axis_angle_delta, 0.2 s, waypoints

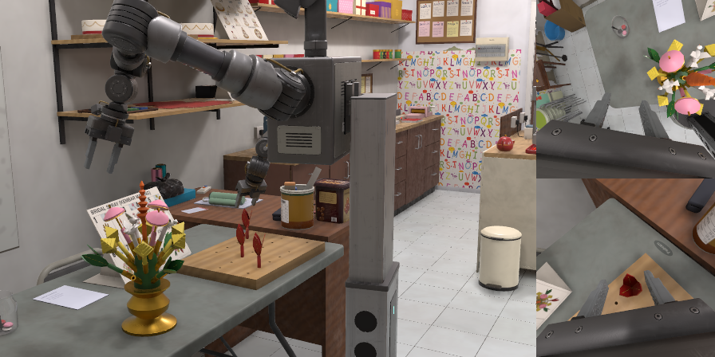R 514 -611 185, 44 -40 -81, -67 -74 0, 63. L 534 342 498, 29 17 -94, -57 -76 -31, 51. Base. Camera -422 1710 769, 33 -92 -19, -94 -34 -2

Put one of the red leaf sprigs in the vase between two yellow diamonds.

right position: -0.3 -0.2 -2.6; rotation: 0.17 -0.82 0.54 0.1
left position: 0.0 0.0 0.0
